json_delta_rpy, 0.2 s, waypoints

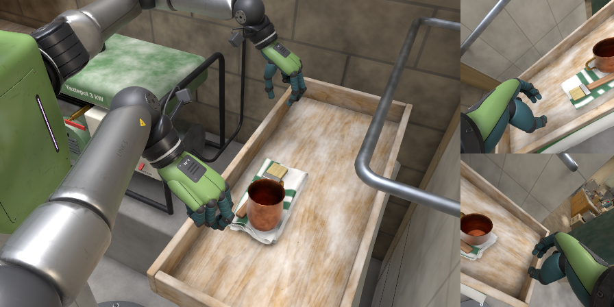R 446 0 1098, 0 0 -100, 98 -22 0, 26, tips 15 26 124, 23 67 126, 7 68 125, -10 40 66, -21 39 59. L 509 427 1081, 2 -1 -100, -97 24 -2, 37, tips 15 -21 125, 23 -73 126, 6 -73 126, -10 -40 66, -21 -39 60. Camera 591 -405 1627, -19 72 -67, 97 26 1

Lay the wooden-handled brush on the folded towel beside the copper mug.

{"right": {"position": {"x": 0.0, "y": 0.0, "z": 0.1}, "thumb": {"thumb_x": 0.1, "thumb_y": -0.3, "thumb_z": 0.0}, "index": {"index_x": 0.0, "index_y": 0.1, "index_z": 0.0}, "middle": {"middle_x": 0.0, "middle_y": 0.1, "middle_z": 0.0}, "ring": {"ring_x": -0.1, "ring_y": 0.3, "ring_z": -0.6}, "little": {"little_x": 0.7, "little_y": 0.2, "little_z": -0.3}}, "left": {"position": {"x": -0.1, "y": 23.0, "z": 7.9}, "rotation": {"roll": 0.5, "pitch": 0.2, "yaw": 1.1}, "thumb": {"thumb_x": 0.1, "thumb_y": 0.2, "thumb_z": 0.0}, "middle": {"middle_x": 0.0, "middle_y": 0.1, "middle_z": 0.0}, "ring": {"ring_x": -0.1, "ring_y": -0.1, "ring_z": 0.1}, "little": {"little_x": 0.3, "little_y": -0.1, "little_z": -0.3}}}
